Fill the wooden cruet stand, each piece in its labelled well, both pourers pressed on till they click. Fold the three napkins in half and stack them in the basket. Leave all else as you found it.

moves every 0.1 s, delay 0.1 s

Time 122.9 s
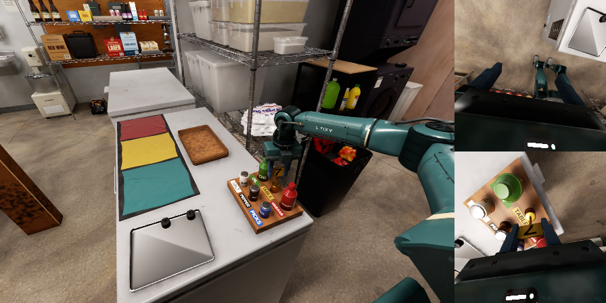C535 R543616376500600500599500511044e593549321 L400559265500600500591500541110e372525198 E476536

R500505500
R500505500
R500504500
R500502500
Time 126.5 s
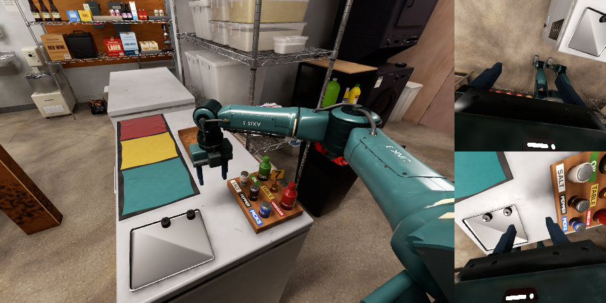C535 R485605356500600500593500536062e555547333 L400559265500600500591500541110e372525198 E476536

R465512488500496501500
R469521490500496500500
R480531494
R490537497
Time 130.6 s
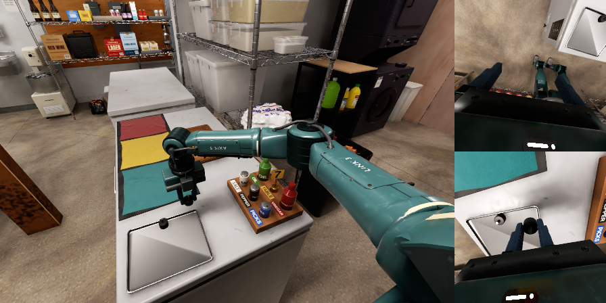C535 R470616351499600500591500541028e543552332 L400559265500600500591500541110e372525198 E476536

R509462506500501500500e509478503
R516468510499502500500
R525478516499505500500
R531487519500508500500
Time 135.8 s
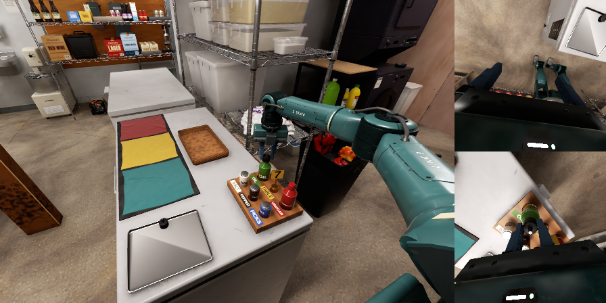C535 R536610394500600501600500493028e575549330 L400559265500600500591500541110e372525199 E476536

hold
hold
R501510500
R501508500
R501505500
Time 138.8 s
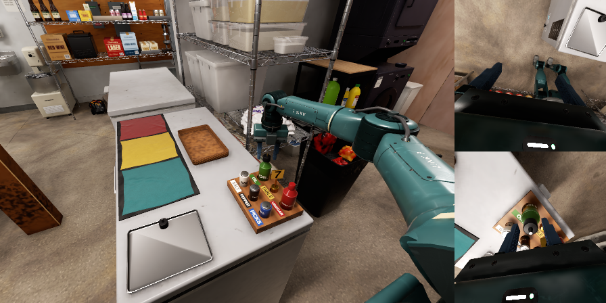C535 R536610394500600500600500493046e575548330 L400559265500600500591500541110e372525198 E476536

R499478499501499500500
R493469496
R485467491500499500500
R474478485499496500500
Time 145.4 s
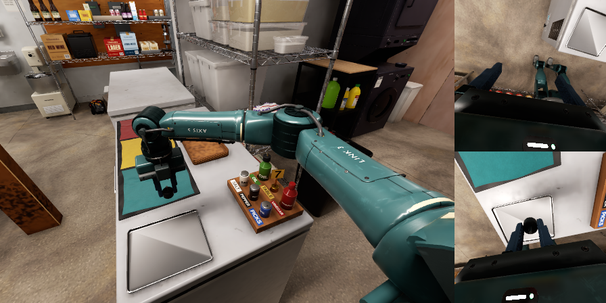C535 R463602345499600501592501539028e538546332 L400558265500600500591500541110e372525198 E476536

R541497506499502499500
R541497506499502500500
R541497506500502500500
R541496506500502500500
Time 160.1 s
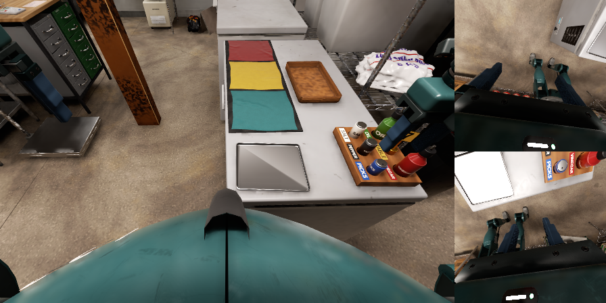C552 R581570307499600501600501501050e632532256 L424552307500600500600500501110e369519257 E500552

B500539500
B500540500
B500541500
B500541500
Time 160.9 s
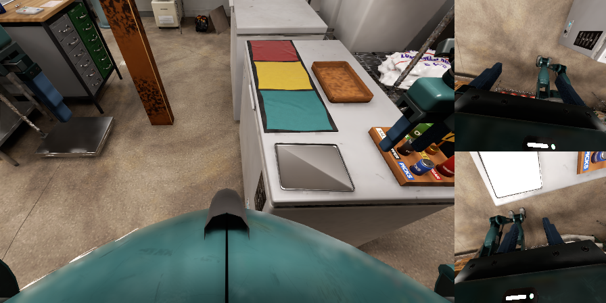C552 R581570307499600501600501501050e632532256 L424552307500600500600500501110e369519257 E500552

B500541500
B500541500
B500540500
B500538500
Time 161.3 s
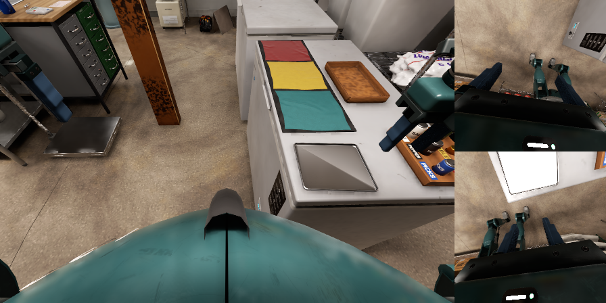C552 R581570307500600501600500501050e632532256 L424552307500600500600500501110e369519257 E500552

B500537500
B500536500
B500535500
B500534500
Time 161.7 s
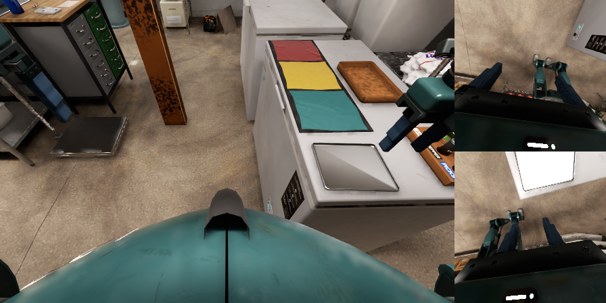C552 R581570307499600501600500501050e632532256 L424552307500600500600500501110e370519257 E500552

B500533500
B500531500
B500529500
B500526500
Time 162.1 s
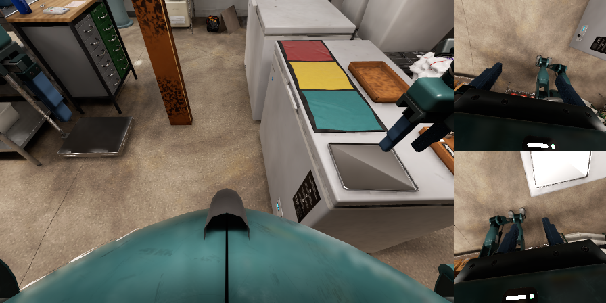C552 R581570307500600501600500501050e633532256 L424552307500600500600500501110e370519257 E500552

B500524500
B500522500
B500520500
B500518500
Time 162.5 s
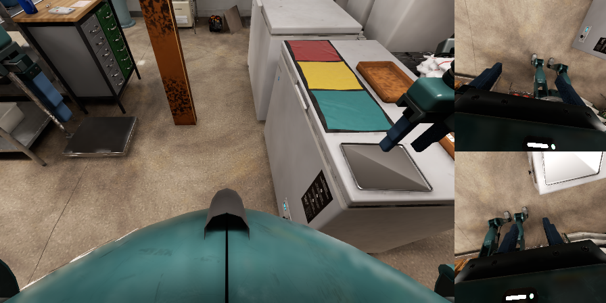C552 R581570307500600501600500501050e633532256 L424552307500600500600500501110e371519257 E500552

B500516500
B500513500
B500510500
B500508500
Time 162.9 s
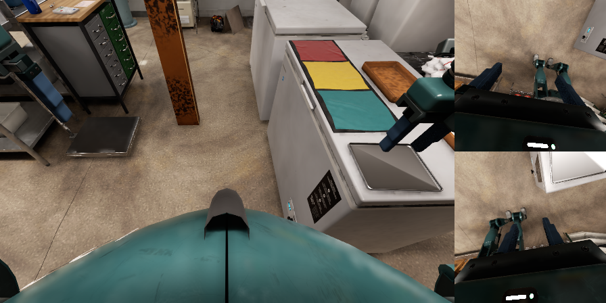C552 R581570307500600501600500501050e634532256 L424552307500600500600500501110e371519257 E500552

B500505500
hold
B501502498
B503504493
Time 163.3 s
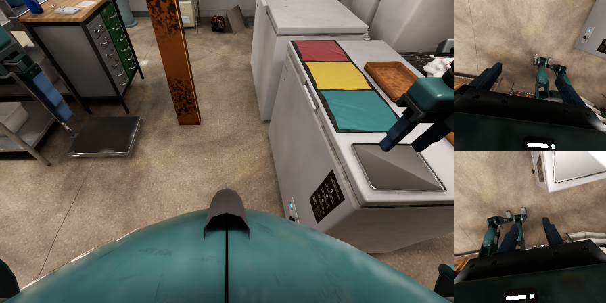C552 R581570307500600501600500501050e634532256 L424552307500600500600500501110e372519257 E500552

B506506486
B510509478
B514513471
B517516465
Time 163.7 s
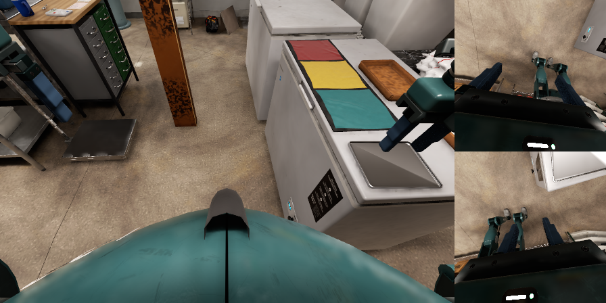C552 R581570307499600501600501501050e634532255 L424552307500600500600500501110e371519259 E500552

B519518459
B522520452
B526523445
B529525440
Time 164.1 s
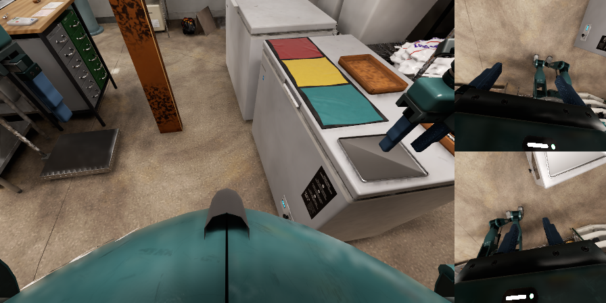C552 R581570307499600501600501501050e633532254 L424552307500600500600500501110e371519261 E500552

B531527436
B533528431
B535530427
B537531423
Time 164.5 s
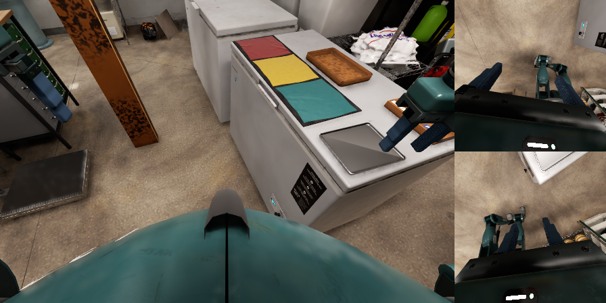C552 R581570307499600501600501501050e633532254 L424552307500600500600500501110e371519262 E500552

B538532421
B539533418
B541534416
B542535413
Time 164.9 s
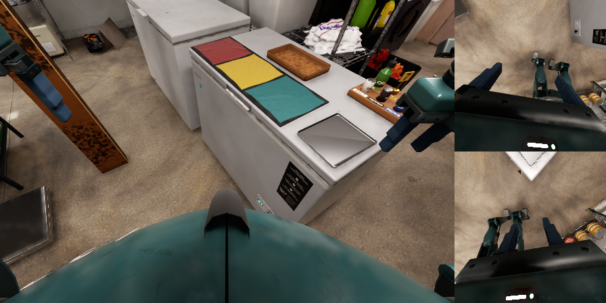C552 R581570307499600501600501501050e633532254 L424552307500600500600500501110e371519263 E500552

B542536413
B542535414
B542535413
B542535414
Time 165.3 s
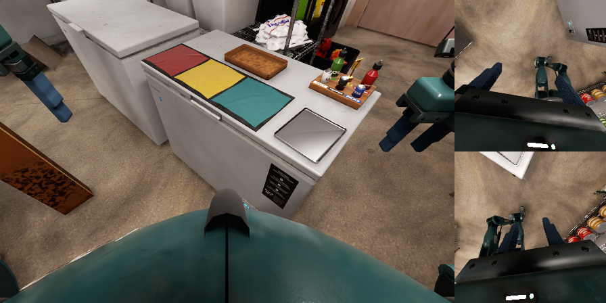C552 R581570307500600501600500501050e633532254 L424552307500600500600500501110e371519263 E500552

B541534416
B540533418
B538533420
B536532424
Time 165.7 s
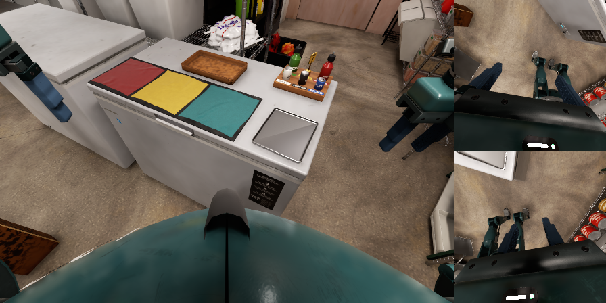C552 R581570307500600501600500501050e633532254 L424552307500600500600500501110e371519262 E500552

B535530426
B533528430
B531526437
B528525442
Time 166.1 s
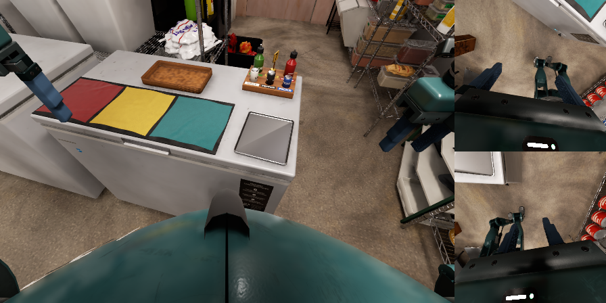C552 R581570307500600501600500501050e634532254 L424552307500600500600500501110e371519261 E500552

B525523446
B522520452
B520517459
B517515465
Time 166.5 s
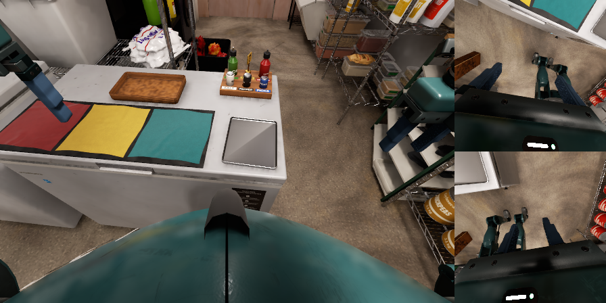C552 R581570307500600501600500501050e634532255 L424552307500600500600500501110e371519259 E500552

B513513471
B509510478
B506506485
B504503492
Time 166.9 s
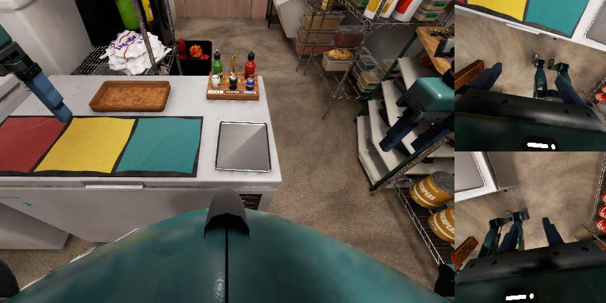C552 R581570307500600501600500501050e634532255 L424552307500600500600500501110e372519257 E500552

hold
hold
hold
hold
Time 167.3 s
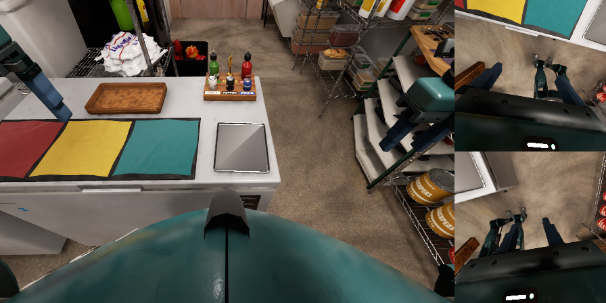C552 R581570307500600501600500501050e634532256 L424552307500600500600500501110e372519257 E500552

hold
hold
B501503500
B502507500
B503513501
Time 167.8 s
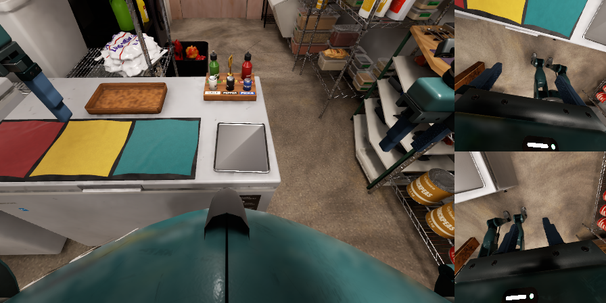C552 R581570307499600501600501501050e633532256 L424552307500600500600500501110e371519257 E500552

B504518501
B505523501
B507527501
B508530501
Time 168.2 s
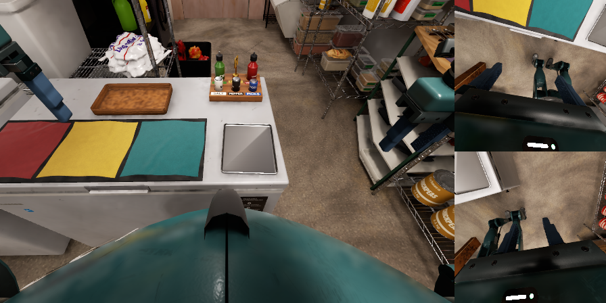C552 R581570307499600501600501501050e632532256 L424552307500600500600500501110e370519257 E500552

B508532501
B508535501
B509537502
B509538502
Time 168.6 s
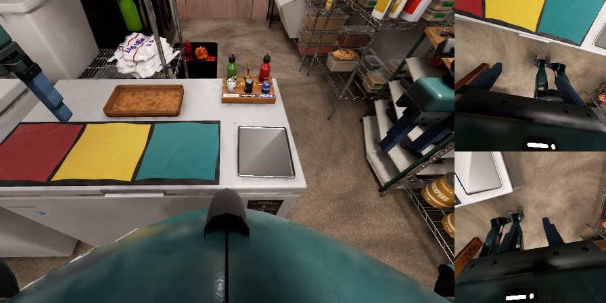C552 R581570307499600501600501501050e632532256 L424552307500600500600500501110e369519257 E500552

B509538501
B509537501
B509537501
B508534502
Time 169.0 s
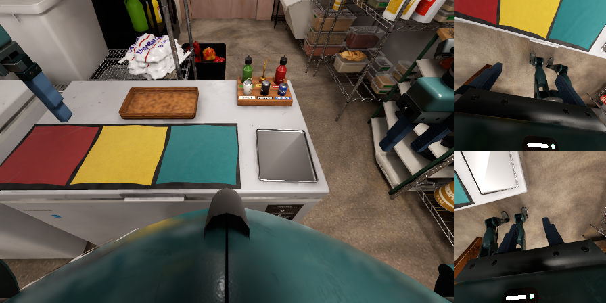C552 R581570307500600501600500501050e632532256 L424552307500600500600500501110e370519257 E500552

B508532502
B507529501
B506526501
B505521501
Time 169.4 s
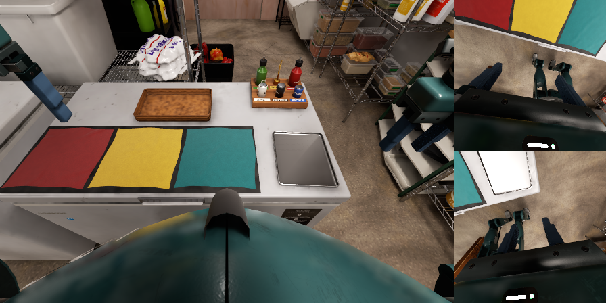C552 R581570307500600501600500501050e633532256 L424552307500600500600500501110e370519257 E500552

B504516501
B503511500
B502507500
hold
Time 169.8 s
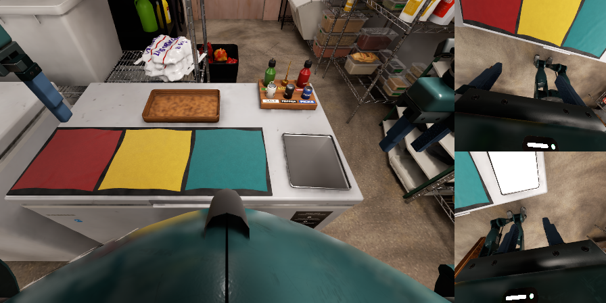C552 R581570307500600501600500501050e634532256 L424552307500600500600500501110e371519257 E500552

hold
hold
hold
hold
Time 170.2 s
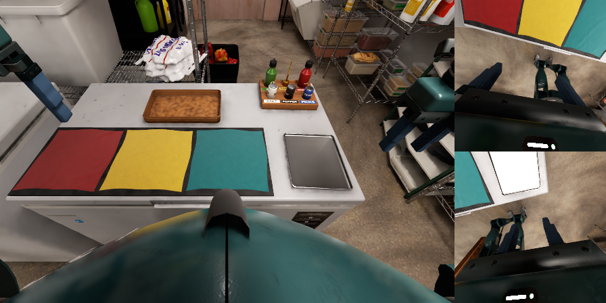C552 R581570307499600501600501501050e634532256 L424552307500600500600500501110e371519257 E500552

hold
R500504500e500504500 L500504500e500504500
R500511500e500511500 L500511500e500511500
R500520500e500518500 L500520500e500519500
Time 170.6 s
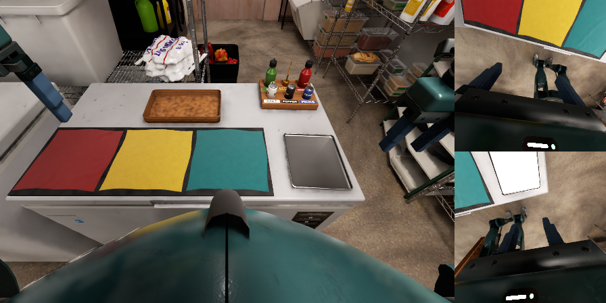C552 R581570307499600501600500501050e634533256 L424552307500600500600500501110e371520257 E500552

R500525500e500522499 L500525500e500523500
R500527500e500524499 L500527500e499524499
R500523500e500522500 L500523500e500522500
R500522500e500521500 L500522500e500522500
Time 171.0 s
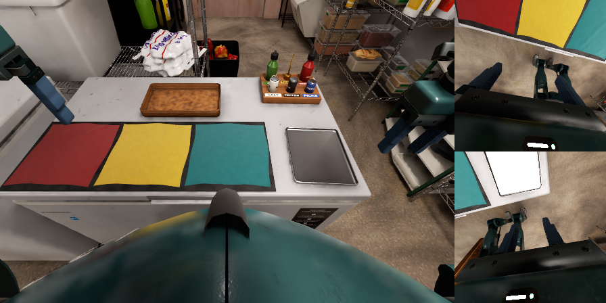C552 R581572307499600501600501501050e634534255 L424554306500600500600500501110e371521256 E500552

R500521500e500522500 L500521500e500522500
R500520500e500522500 L500520500e500522500
R500515500e500521501 L500515500e501519501
L500507500
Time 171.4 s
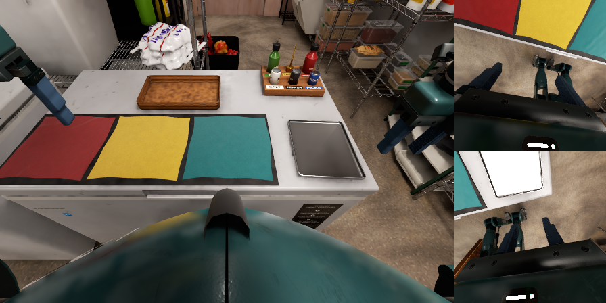C552 R581571307500600501600500501050e634533255 L424553306500600500600500501110e371520257 E500552

hold
hold
hold
hold
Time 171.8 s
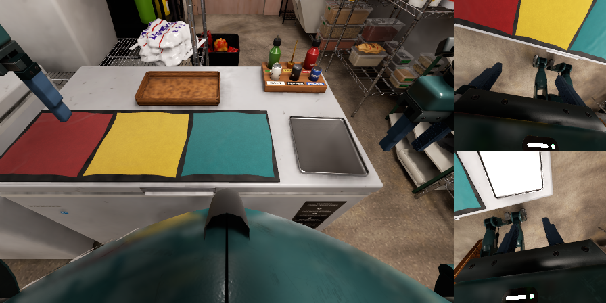C552 R581570307499600501600501501050e634532256 L424552307500600500600500501110e372519257 E500552

R497502502500507500500 L503503502500493500460
R494504504500515500500 L506505505500485500460
R491506507500523500500 L509508507500477500460
R489507509500528500500 L510510509500472500460
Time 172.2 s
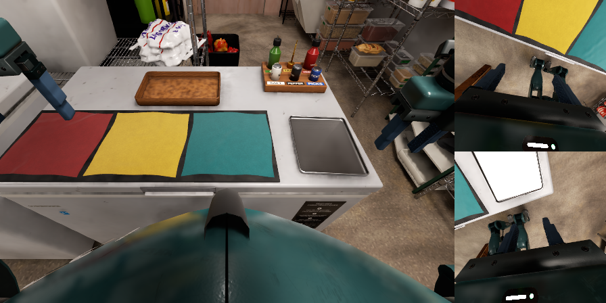C552 R579571309500600501598500481050e633532258 L426554308500600500598500520089e372518259 E500552

R488507510500530500500 L511511510500470500461
R488507510500531500500 L512511510500469500500
R488507509500531500500 L512511509500469499500e506493510
R488507509500532500500 L512511509500469499500e506492509
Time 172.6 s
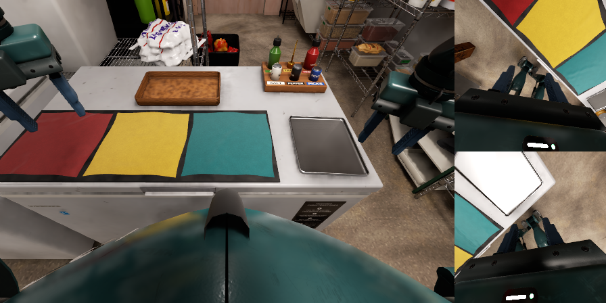C552 R574574313500600501580500441050e631533265 L431559312500600500580500561053e375516263 E500552

R488507509500532500500 L512511510500469500500
R488507509500531500500 L512511510500469500500
R488507510500531500500e494497513 L512511510500469500500
R488507510500531500500 L512511509501469499500e507494510
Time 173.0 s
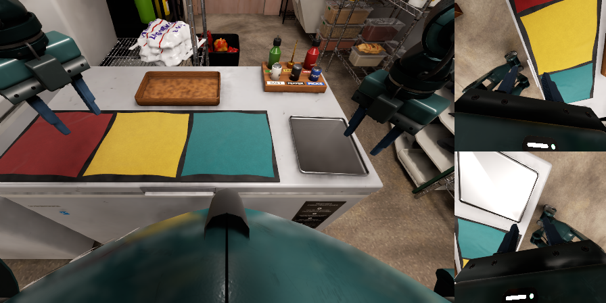C552 R569577317501600500546500411050e628532272 L436563316500600500545500589050e378513269 E500552

R488507509501531500500 L512511509501469500500
R488507509501531500500 L512510509500469500500
R488508509500532501500 L512511509500469500500
R488507510500532501500 L512511510500468499500
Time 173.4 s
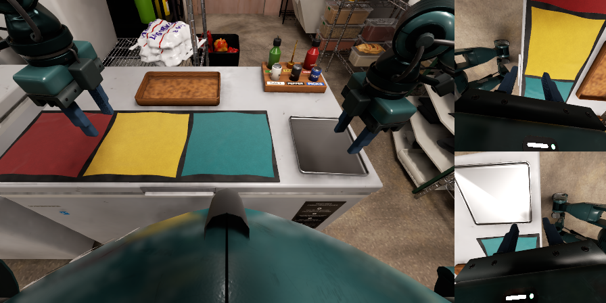C552 R564580321501600500502500400050e625532277 L441568320500600500501500600050e381511274 E500552

R488507509500531500500 L512511510500469499500
R488507509500531500500 L512510509500469500500e511494512
R488507509500531500500 L512510510500469500500e512493512
R488506509500531500500 L512510509500469500500e511495512
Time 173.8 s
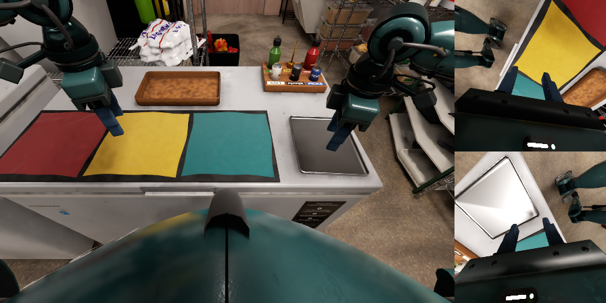C552 R559583324501600500457500410050e621533283 L446572324500600500457500590050e386509280 E500552

R488506510500531500500 L512511509500469500500e510497512
R488507510501531500500 L512511510501469500500e511497512
R488508509501531500500 L512511510501469500500e512497512
R488507509500531500500 L512510509500469499500e512497511
